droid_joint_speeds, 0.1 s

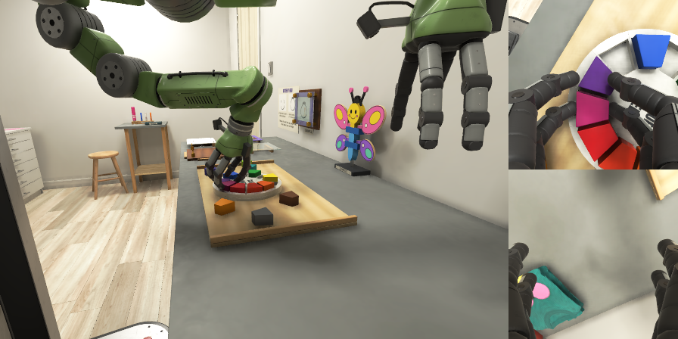R joints 25 7 62 41 56 -142 -18, 523 -408 218, 0 0 -100, 66 75 0, 126, tips 18 -74 147, 18 74 147, -18 74 147, -18 -74 147. L joints -38 4 33 54 42 -145 -68, 400 28 50, -14 41 -90, 94 34 1, 28, tips 18 22 146, 18 -22 147, -18 -24 147, -18 24 147. Torso joints 748. Base. Camera 195 -614 258, 40 88 -27, 91 -42 -2

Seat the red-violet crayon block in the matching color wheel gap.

[0.00, -0.01, 0.01, 0.00, 0.00, 0.00, 0.00, 0.00, 0.000, 0.000, 0.000, 0.000, 0.000, 0.000, 0.000, 0.000, 0.000, 0.000, 0.000, 0.000, 0.00, -0.01, 0.01, 0.00, 0.00, 0.00, 0.00, 0.78, 0.000, 0.000, 0.000, 0.000, 0.000, 0.000, 0.000, 0.000, 0.000, 0.000, 0.000, 0.000, 0.000, 0.000, 0.000, 0.00]
